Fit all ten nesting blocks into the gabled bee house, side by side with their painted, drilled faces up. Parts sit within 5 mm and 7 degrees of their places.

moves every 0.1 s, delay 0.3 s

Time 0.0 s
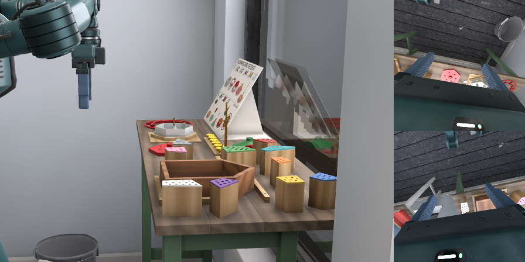C511 R440551579500600501487499599110e440507504 L413551726501600500487500599110e337503726

hold
B501499504
B505497513
B511493525
B516490537
B520487548
B524485557
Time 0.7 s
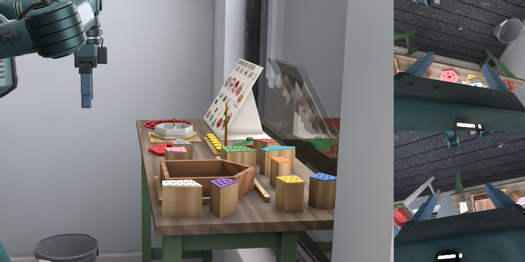C511 R442550580501600501484500599110e442507505 L410551727501600500484500599110e336503726

B527483565
B529482570
B531482573
B531482574
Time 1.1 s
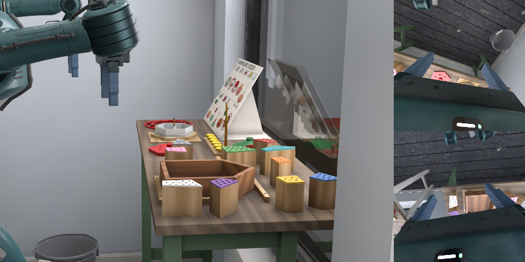C511 R453551590500600501469500595110e464507514 L399551730501600500469500595110e327503718

B530482573
B529483569
B527484564
B523486556
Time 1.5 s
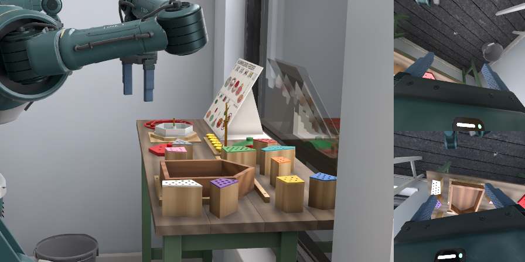C511 R467551608500600501448499586110e494507536 L383551732501600500448500585110e315502703

B519488547
B515490537
B510493525
B505497512
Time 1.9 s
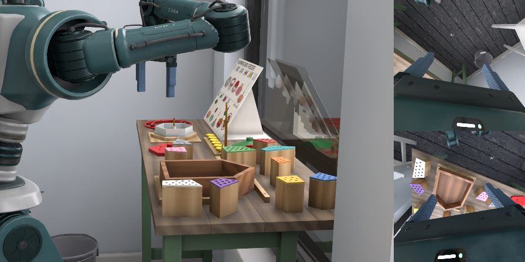C511 R475551624500600501433499574110e516507560 L369551730501600501433500574110e307503689

hold
hold
hold
hold
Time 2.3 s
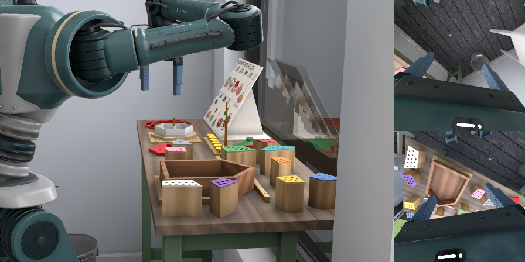C511 R477551630500600501428499570110e523507571 L365551729501600501428500569110e305503682

hold
hold
R504500498500501500466
R510500495500502500500
R524500488500505500500
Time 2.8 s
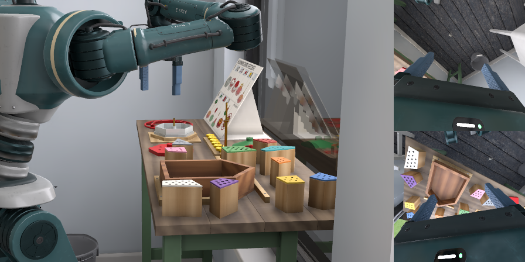C511 R477551630500600501429499570110e523507571 L364551729501600501428500570110e305503682

R538500481500508500500
R549500476500511500500
R556500473500513500500
R558501471499513500500e494506454
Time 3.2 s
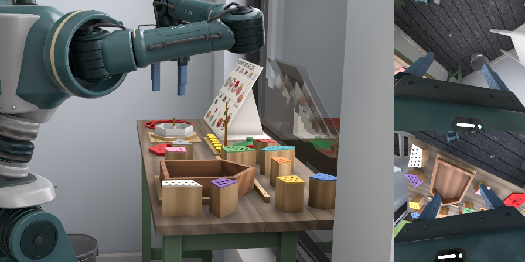C511 R485551626500600501433499574083e524509565 L364552729501600501428500570110e305503682

R558503471499512500500
R559511472500512499500
R559523472500513499500
R559534472500513500500
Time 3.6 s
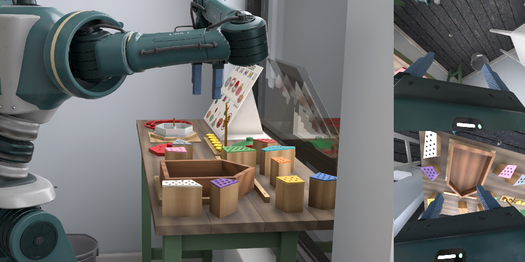C511 R510551614499600501448499585076e524513544 L364551729501600501428500570110e305503682

R558542472500513500500
R555546474499512499500
R549546477500510499500
R534544484500507499500e500506499
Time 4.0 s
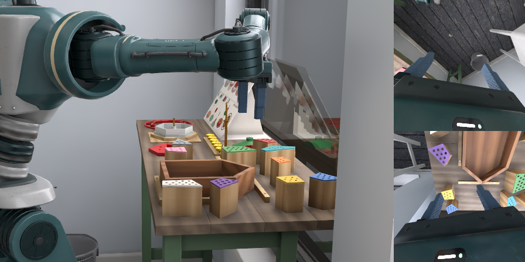C511 R536563602499600501466499594076e520519530 L364551729501600501428500570110e305503682

R520540492500505499500
R509528498
R502516500
R500506501
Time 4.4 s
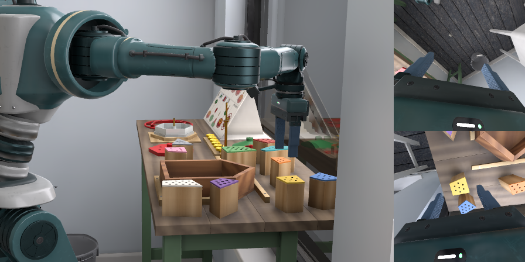C511 R555582592499600500479500598076e519523526 L365551729501600501428500570110e305503682

hold
hold
R500502501
R500505501
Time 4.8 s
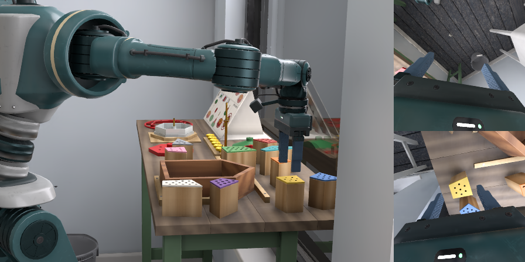C511 R556589592500600500480500598076e519525527 L364551729501600501428500570110e305502682

R500511501
R500517501
R500520501500500499500
R500519500
R500513500500500500500
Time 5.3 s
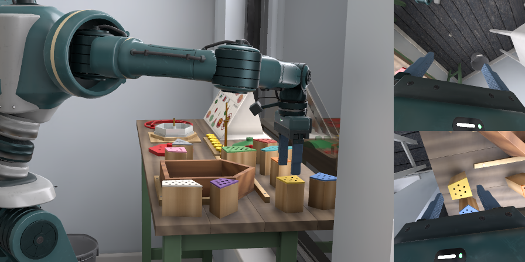C511 R556591593500600500480500598076e519525527 L364551729501600501428500570110e305502682

R500507500
hold
R500501500
hold
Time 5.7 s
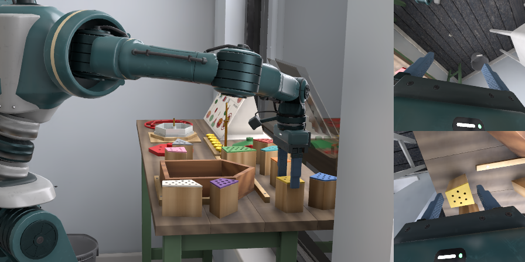C511 R556599593500600500480500598076e519527528 L364551729501600501428500570110e305502682

hold
R500500500500500500462
hold
hold
hold
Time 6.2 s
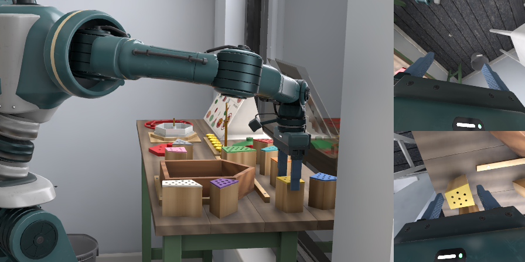C511 R556600593500600500480500598076e520527529 L364551729501600501428500570110e305502682

hold
hold
R500499500
R500495500
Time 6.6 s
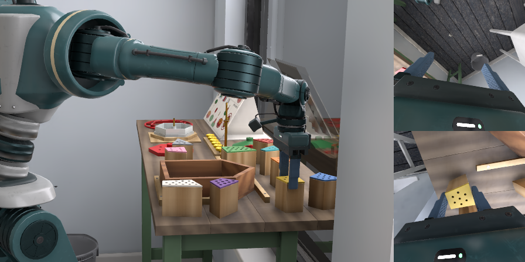C511 R556600593500600500480500598054e520527529 L364551729501600501428500570110e305502682

R500488500
R500475500
R498462501500502500500
R490455503500508500500
R479455506500515500500
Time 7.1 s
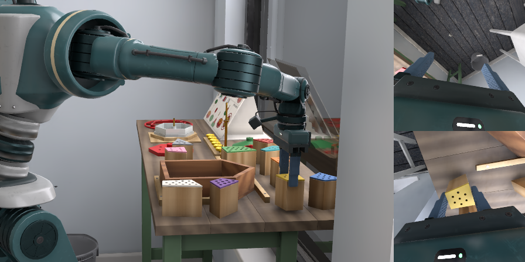C511 R556597593500600500480500598054e519527528 L364551729501600501428500570110e305502682

R464463510499526500500
R452473514499536500500e499492498 Le500500500
R445486516500540500500e500494501
R443496517500542500500e502496505
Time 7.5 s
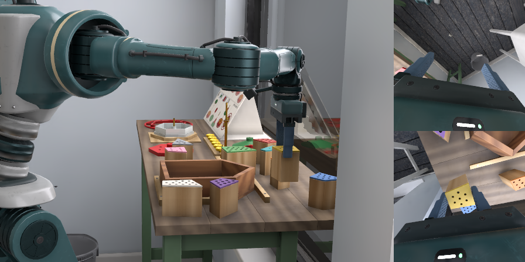C511 R551579594501600501492500600054e518523526 L364551729501600501428500570110e305502682

R443500517500543501500e505498511
R443500518500542501500
R444501517500541501500
R445501516500541500500
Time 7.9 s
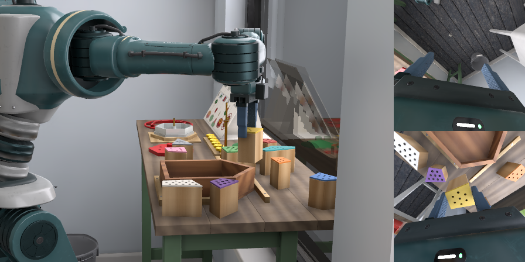C511 R528571601502600500549499587054e518521526 L364551729501600501428500570110e305503682

R452505514500536500500
R463511511500527501500
R477512507501517501500
R490510503501508500500
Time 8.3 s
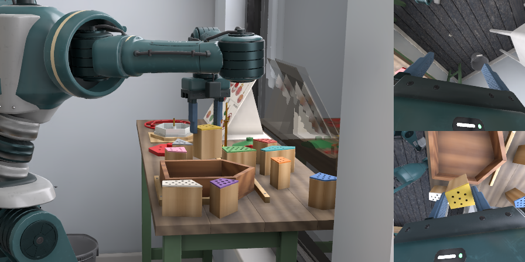C511 R503571608501600500591499541054e522520535 L364551729501600501428500570110e305503682

R497506501
hold
hold
R499500501500500501500
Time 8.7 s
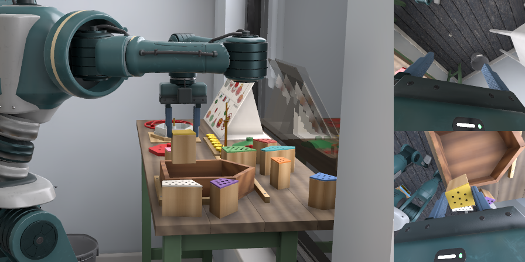C511 R492576611501600500599499514054e524522543 L364551729501600501428500570110e305503682

R498501502
R499503502
R499504502
R499505501
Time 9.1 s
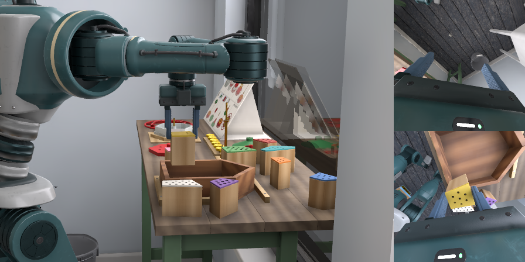C511 R492577611500600500599500513054e524522543 L364551729501600501428500570110e305503682

R500507500
R500510499
R500513500
R500517500
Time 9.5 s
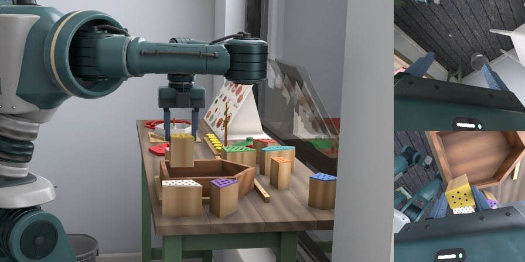C511 R491578612500600500599500513054e524523544 L364551729501600501428500570110e305503682

R500521500e500505501
R499524499499500501500
R499522499
R499519499499500501500
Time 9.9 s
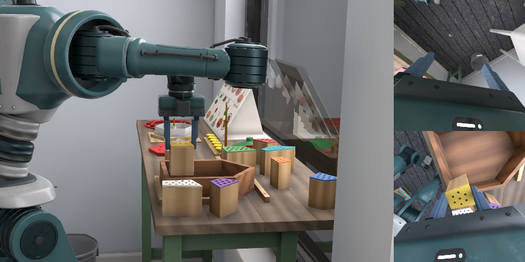C511 R491584612500600500599500513054e524525544 L364551729501600501428500570110e305503682

R499514499499500501500
R499509499
R499505500499500501510
R499502500499501501507
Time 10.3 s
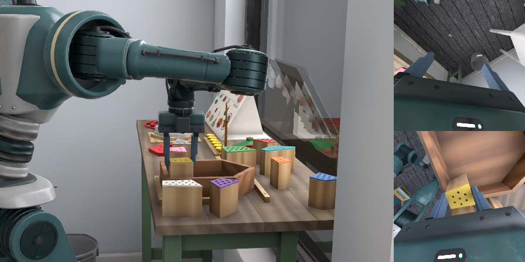C511 R491594612499600499599502513054e524529545 L364551729501600501428500570110e305503682

hold
hold
hold
hold
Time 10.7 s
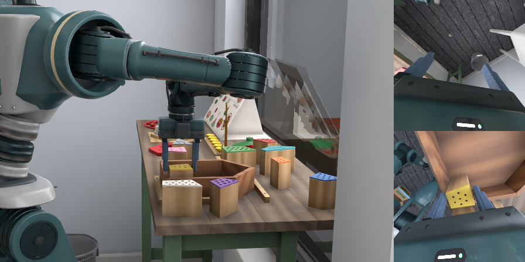C511 R491597612498600497599503513063e524530546 L364551729501600501428500570110e305503682

R500496500
R502490499500499500500
R508480498500498500500
R517473498501497500510
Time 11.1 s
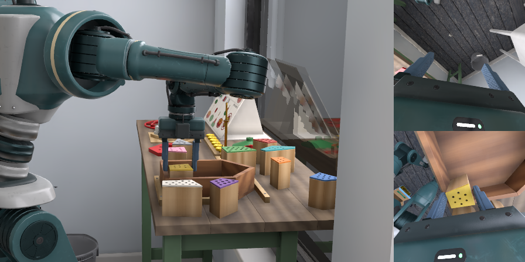C511 R491597612498600497599503513061e524530546 L364551729501600501428500570110e305503682

R531476496501494500500
R545483494500492500500
R554492492500490500500
R557498491501489500500
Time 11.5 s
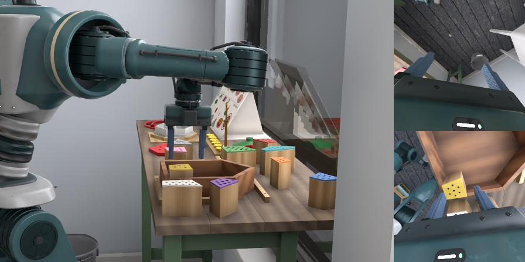C511 R497588611498600498599502517069e524526542 L364551729501600501428500570110e305503682

R558500491501489500500e496497488
R559500491501489499500e498496494
R560501491501489499500e500497499
R560501492501489499500
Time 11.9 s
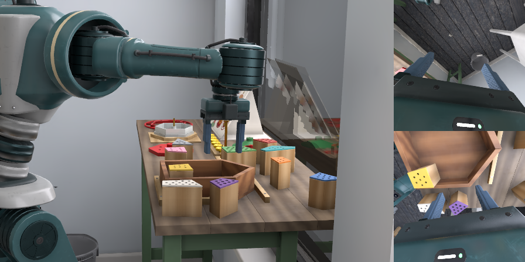C511 R521584607498600499595503532071e521524533 L364551729501600501428500570110e305503682

R559500492501488499500
R559501492501488499500
R558501492501489499500
R555502492500490499500
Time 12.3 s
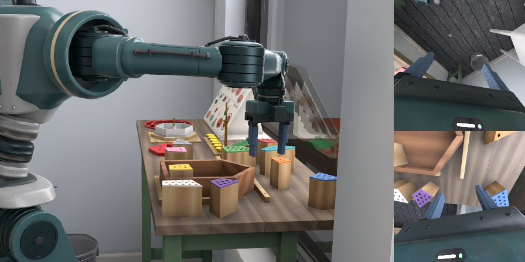C511 R547584603498600500588502547071e521523533 L364551729501600501428500570110e305503682

R543507494500492498500
R530512497500494498500
R517512499500497499500
R507509500
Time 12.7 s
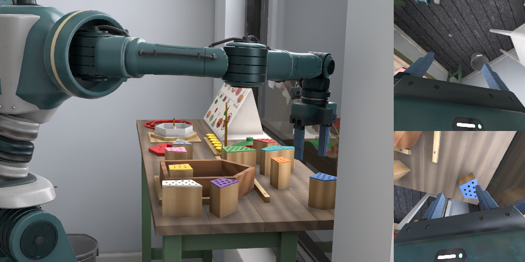C511 R572585599498600500580501560071e524524541 L364551729501600501428500570110e305503682

R501505501
hold
R500500500
hold
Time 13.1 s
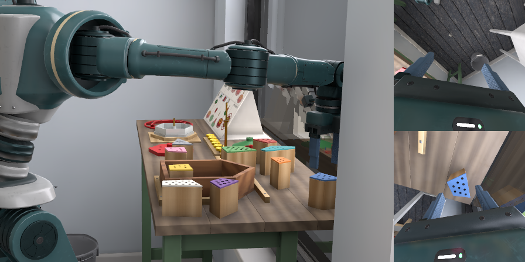C511 R578589599499600500577500564071e525526546 L364551729501600501428500570110e305503682

hold
R500501500
R499504499500499499500
R499510499
R500516499
R500518500
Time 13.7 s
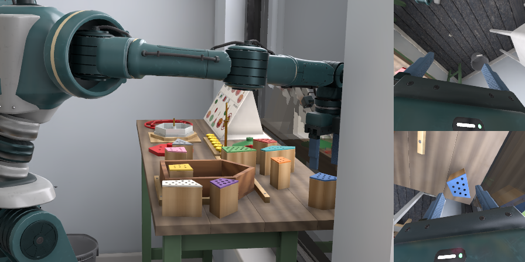C511 R578590599500600500577500564071e525526546 L364551729501600501428500570110e305503682

R500518501
R500513500
R500507500
hold
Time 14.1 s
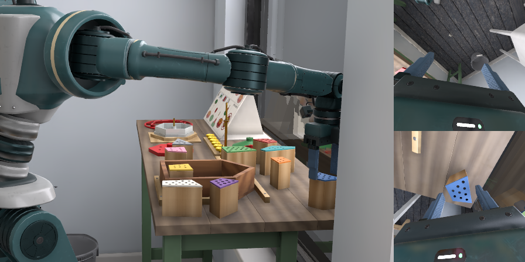C511 R578597599500600500577500564071e524528546 L364551729501600501428500570110e305503682

hold
hold
R500500500500500500462
hold
hold
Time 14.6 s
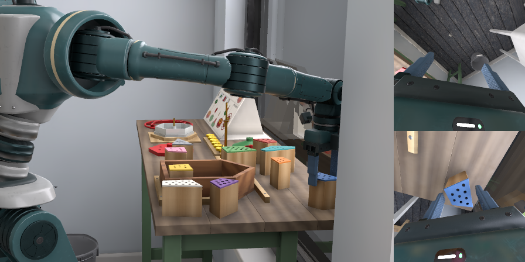C511 R578599599501600500577499564071e524530547 L364551729501600501428500570110e305503682

hold
hold
hold
R500497500
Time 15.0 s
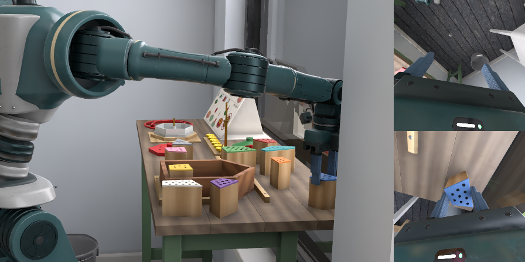C511 R578599599501600500577499564048e524530547 L364551729501600501428500570110e305503682

R500493500
R500483500
R499470500
R495459501500496499500
R488454503500490500500
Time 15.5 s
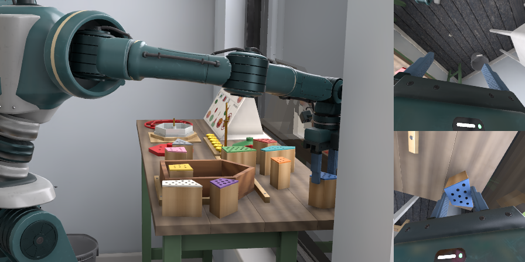C511 R578598599500600500577500564048e524529547 L364551729501600501428500570110e305503682

R477458506500481500500e498483488 Le500500500
R464467510500470500500
R455479512500463500500
R450490514500459501500
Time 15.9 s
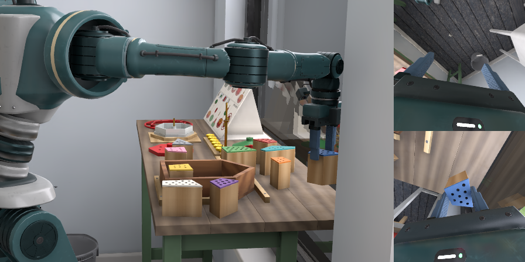C511 R575582599501600500572499570048e524524543 L364551729501600501428500570110e305503682

R448497515500457501500
R448500515500456500500
R448501514500456500500
R448501514500457501500e501499504
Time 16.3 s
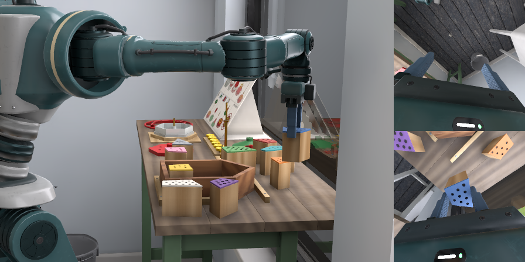C511 R557571604501600501526499596048e522520536 L364551729501600501428500570110e305503682

R448501515500457501500e502497507
R448500515500456501500e503496512
R448500515500457501500e505499516 Le500500500
R448500515500457500500e505500522
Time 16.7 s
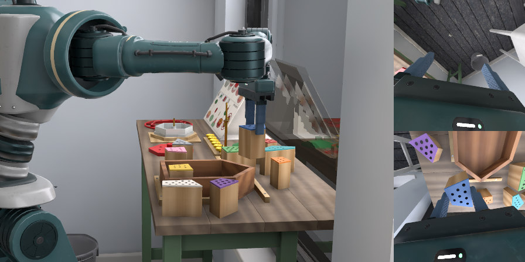C511 R534571610501600501461499592048e522520535 L364551729501600501428500570110e305503682

R449501514500457500500 Le500498500
R451500513499459500500
R457503512500464501500
R467510509500473501500
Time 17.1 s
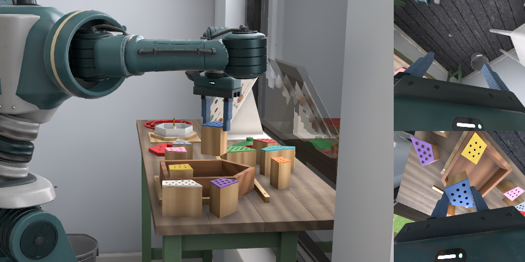C511 R510572617501600501412500547048e524519542 L364551729501600501428500570110e305503682

R479511506500483500500
R490509503500492500500
R497506501
hold
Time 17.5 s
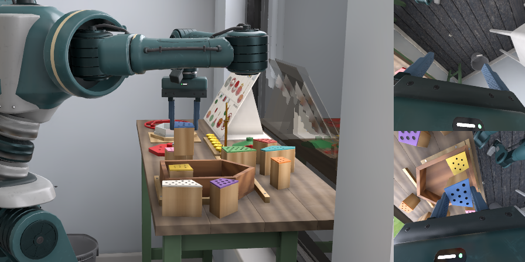C511 R492574622500600501400500495048e526519554 L364552729501600501428500570110e305503682

R501500500500500500500
hold
hold
R500501501
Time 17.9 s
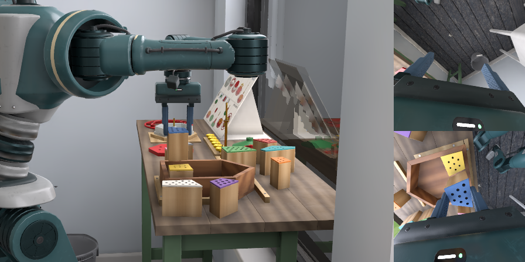C511 R489577623500600501401500487048e526521556 L364551729501600501428500570110e305503682

R500502502500499500500
R500503502
R500503501
R500505500
R500507500
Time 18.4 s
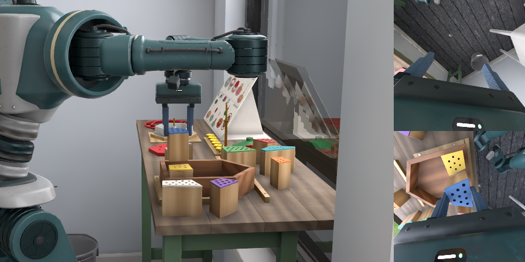C511 R489577623500600501401500486048e526521557 L364551729501600501428500570110e305503682

R500510500499500500500
R500513500
R499518500
R499522500
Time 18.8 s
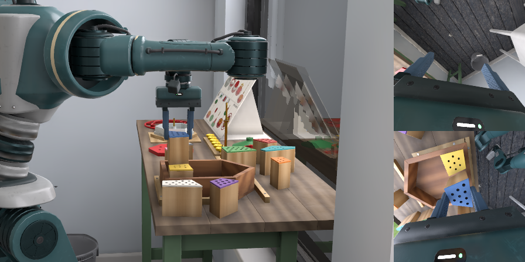C511 R489580623500600501401500486048e526522557 L364551729501600501428500570110e305503682

R499523499499500501500
R500522498
R499519498499500501500
R499514498499500501500
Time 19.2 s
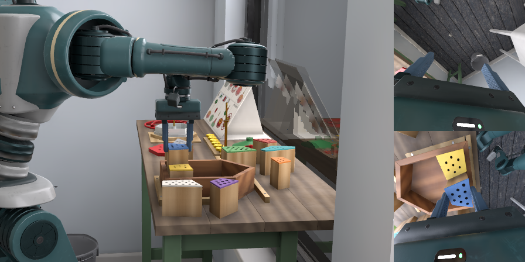C511 R489589623500600499401500486048e526526558 L364551729501600501428500570110e305503682

R499509500499500501500
R499505500499500501510
R499502500500500501507
hold
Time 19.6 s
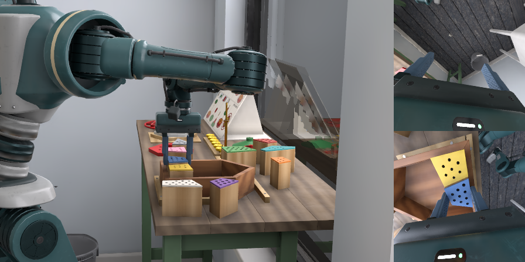C511 R489596623499600498401499486048e525530558 L364551729501600501428500570110e305503682

hold
hold
hold
R500496500
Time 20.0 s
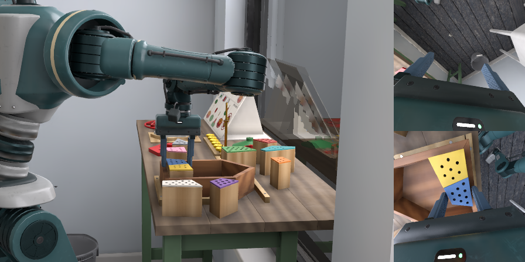C511 R488597623498600497401498486055e525530559 L364551729501600501428500570110e305503682

R501492500
R501484500
R500479500
R500482500
R500489500
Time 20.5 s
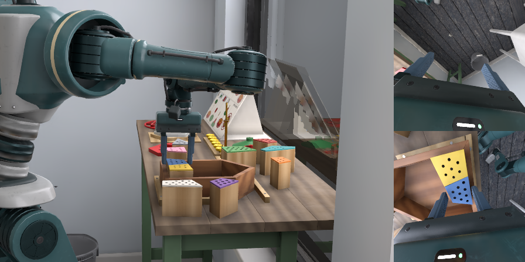C511 R489595623498600497401498486055e525530558 L364551729501600501428500570110e305503682

R500495500
hold
hold
hold
